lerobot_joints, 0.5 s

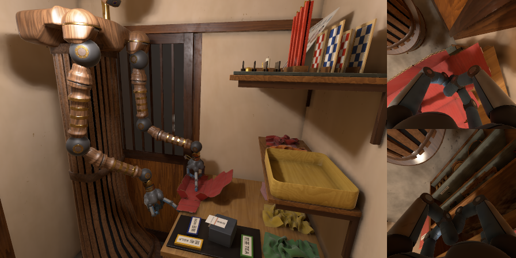R joints -28 -16 -14 74 -23 -46 55, 334 -36 747, 33 0 -94, 94 0 33, 121, tips 0 -2 96, 7 5 112, 0 139 161, -13 3 115. L joints -6 -4 8 81 -10 -80 -73, 473 312 843, -5 18 -98, -28 94 19, 115, tips 0 -9 132, -4 -5 148, -1 -143 159, -4 0 167. Torso joints 724. Base. Camera 815 -1073 1624, -25 93 -26, 97 26 2
{"right_j1.pos": -28.1, "right_j2.pos": -15.9, "right_j3.pos": -14.1, "right_j4.pos": 74.4, "right_j5.pos": -23.0, "right_j6.pos": -46.0, "right_j7.pos": 55.4, "right_grip.pos": 62, "right_thumb_x.pos": 0.0, "right_thumb_y.pos": -2.3, "right_thumb_z.pos": 96.4, "right_index_x.pos": 7.3, "right_index_y.pos": 5.0, "right_index_z.pos": 111.9, "right_middle_x.pos": 0.3, "right_middle_y.pos": 138.6, "right_middle_z.pos": 161.3, "right_ring_x.pos": -12.8, "right_ring_y.pos": 3.2, "right_ring_z.pos": 114.8, "left_j1.pos": -5.9, "left_j2.pos": -3.7, "left_j3.pos": 7.9, "left_j4.pos": 80.9, "left_j5.pos": -10.2, "left_j6.pos": -79.6, "left_j7.pos": -73.4, "left_grip.pos": 59, "left_thumb_x.pos": 0.0, "left_thumb_y.pos": -8.6, "left_thumb_z.pos": 132.4, "left_index_x.pos": -4.3, "left_index_y.pos": -4.8, "left_index_z.pos": 148.2, "left_middle_x.pos": -0.8, "left_middle_y.pos": -143.1, "left_middle_z.pos": 158.5, "left_ring_x.pos": -4.3, "left_ring_y.pos": -0.2, "left_ring_z.pos": 167.0, "t1.pos": 724.5, "forward.pos": 0.0, "left.pos": 0.0, "turn_left.pos": 0.0}

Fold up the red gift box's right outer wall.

{"right_j1.pos": -28.4, "right_j2.pos": -17.1, "right_j3.pos": -13.2, "right_j4.pos": 77.8, "right_j5.pos": -21.6, "right_j6.pos": -47.7, "right_j7.pos": 52.4, "right_grip.pos": 68, "right_thumb_x.pos": 0.0, "right_thumb_y.pos": -9.3, "right_thumb_z.pos": 162.1, "right_index_x.pos": 11.8, "right_index_y.pos": 2.2, "right_index_z.pos": 27.3, "right_middle_x.pos": -1.0, "right_middle_y.pos": 143.6, "right_middle_z.pos": 157.9, "right_ring_x.pos": -14.0, "right_ring_y.pos": 2.8, "right_ring_z.pos": 23.5, "left_j1.pos": -7.0, "left_j2.pos": -2.6, "left_j3.pos": 6.8, "left_j4.pos": 77.9, "left_j5.pos": -14.7, "left_j6.pos": -80.4, "left_j7.pos": -70.2, "left_grip.pos": 63, "left_thumb_x.pos": 0.0, "left_thumb_y.pos": 11.0, "left_thumb_z.pos": 165.1, "left_index_x.pos": 11.6, "left_index_y.pos": -2.2, "left_index_z.pos": 27.1, "left_middle_x.pos": 4.3, "left_middle_y.pos": -132.1, "left_middle_z.pos": 166.5, "left_ring_x.pos": 6.7, "left_ring_y.pos": 0.0, "left_ring_z.pos": 158.1, "t1.pos": 723.9, "forward.pos": 0.1, "left.pos": 0.0, "turn_left.pos": 0.0}
